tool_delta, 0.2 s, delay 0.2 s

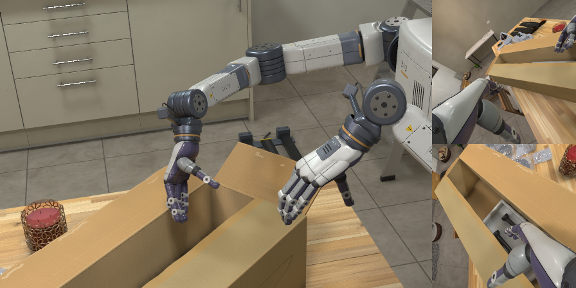R -88 887 1292, 49 48 -72, -73 69 -4, 96, tips 15 -12 123, 21 106 124, 4 106 125, -13 107 122, -28 104 102. L 141 722 1023, 0 100 0, 98 0 20, 96, tips 15 12 123, 21 -106 124, 4 -106 125, -13 -107 122, -28 -104 102. Camera 1183, -2 50 87, 100 5 0

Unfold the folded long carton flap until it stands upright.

R469520565500500500500t500500500 L500500500
